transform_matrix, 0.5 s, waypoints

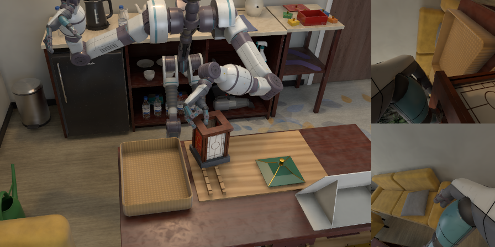R 394 -653 1257, 75 32 -58, 18 -94 -29, 119, tips 21 -14 152, 30 130 154, 6 130 155. L 774 -77 999, 76 17 -63, -20 98 4, 22, tips 21 -29 153, 22 -86 155, 9 -56 79. Base. Camera 2075 -375 2015, -78 14 -61, 17 99 1
right matrix: 0.637 0.182 0.749 0.394 -0.112 -0.939 0.324 -0.653 0.763 -0.290 -0.578 1.257; gripper: 0.119; thumb: 0.021 -0.014 0.152; index: 0.030 0.130 0.154; middle: 0.006 0.130 0.155
left matrix: -0.623 -0.196 0.757 0.774 -0.097 0.980 0.174 -0.077 -0.776 0.035 -0.630 0.999; gripper: 0.022; thumb: 0.021 -0.029 0.153; index: 0.022 -0.086 0.155; middle: 0.009 -0.056 0.079
base: 0.000 0.000 0.000

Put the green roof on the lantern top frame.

right matrix: 0.636 0.184 0.750 0.394 -0.113 -0.939 0.325 -0.653 0.764 -0.291 -0.576 1.257
left matrix: -0.622 -0.172 0.764 0.797 -0.083 0.985 0.154 -0.024 -0.779 0.032 -0.626 1.043; gripper: 0.020; thumb: 0.022 -0.031 0.153; index: 0.023 -0.086 0.154; middle: 0.009 -0.054 0.093
